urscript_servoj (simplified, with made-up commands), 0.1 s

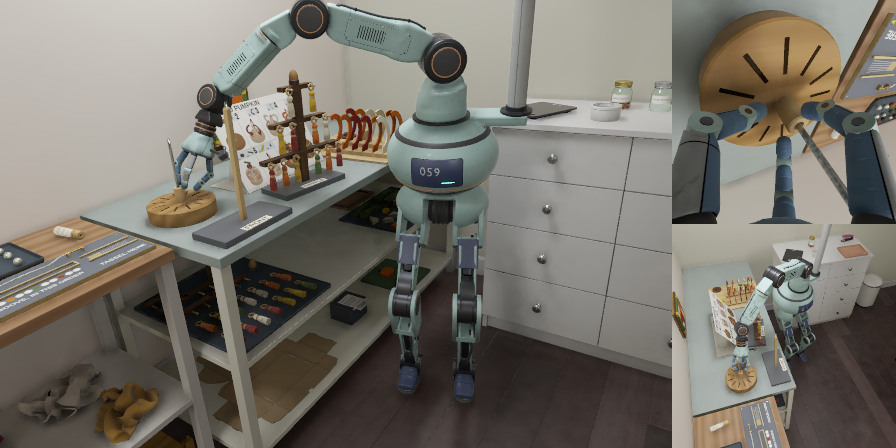R joints 71 61 67 44 30 -63, 271 -685 850, 37 -32 -87, 66 -58 49, 41, tips 0 -28 146, 25 14 146, -25 14 147. Torso joints 288. Base. Camera 1442 134 1283, -87 -28 -40, -28 96 -7
servoj([1.2414, 1.0694, 1.1758, 0.7640, 0.5214, -1.1047])
rq_move(182)
set_thumb([0.000, -0.028, 0.146])
set_index([0.025, 0.014, 0.146])
set_middle([-0.025, 0.014, 0.147])
set_torso([0.288])
set_base([0.000, 0.000, 0.0000])

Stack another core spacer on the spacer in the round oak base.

servoj([1.2748, 0.9793, 1.2871, 0.7785, 0.5293, -1.1523])
rq_move(176)
set_thumb([0.000, -0.030, 0.146])
set_index([0.026, 0.015, 0.146])
set_middle([-0.026, 0.015, 0.147])
set_base([0.000, 0.000, -0.0001])
